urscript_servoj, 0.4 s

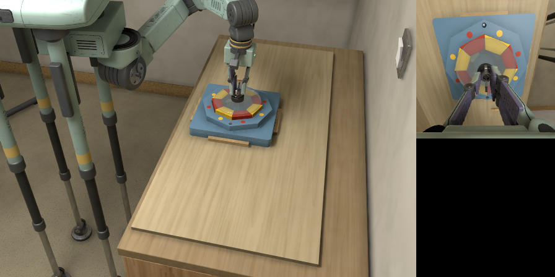R joints -66 106 65 123 63 102 38, 581 7 986, 0 1 -100, -98 18 1, 18. Torso joints 615. Base. Camera 616 -1157 1771, -8 76 -65, 99 11 0
servoj([-1.1561, 1.8447, 1.1345, 2.1388, 1.0977, 1.7786, 0.6619])
rq_move(216)
set_torso([0.615])
set_base([0.000, 0.000, 0.0000])

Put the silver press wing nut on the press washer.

servoj([-1.1587, 1.8494, 1.1364, 2.1405, 1.0961, 1.7732, 0.8866])
rq_move(171)
set_base([0.000, 0.000, -0.0001])
